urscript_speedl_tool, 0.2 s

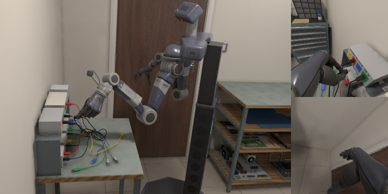R 33 700 2128, 0 100 0, -95 0 30, 96, tips 15 -12 123, 21 106 124, 4 106 125, -13 107 122, -28 104 102. L -266 606 1268, -64 76 -8, -13 -1 99, 0, tips 17 -36 125, 16 -57 126, 7 -45 63, -11 -43 56, -22 -42 51. Base. Camera 834, 3 36 93, 100 -8 0

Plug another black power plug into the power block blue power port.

speedl(in_tool([0.000, 0.000, 0.000, 0.00, 0.00, 0.00]), a=5) # right
rq_move(0) # right
set_thumb([0.000, 0.000, 0.000]) # right
set_index([0.000, 0.000, 0.000]) # right
set_middle([0.000, 0.000, 0.000]) # right
set_ring([0.000, 0.000, 0.000]) # right
set_little([0.000, 0.000, 0.000]) # right
speedl(in_tool([0.057, -0.027, 0.083, 0.00, 0.00, 0.00]), a=5) # left
rq_move(255) # left
set_thumb([0.000, 0.000, 0.000]) # left
set_index([0.000, 0.000, 0.000]) # left
set_middle([0.000, 0.000, 0.000]) # left
set_ring([0.000, 0.000, 0.000]) # left
set_little([0.000, 0.000, 0.000]) # left
set_base([0.000, 0.000, 0.00])
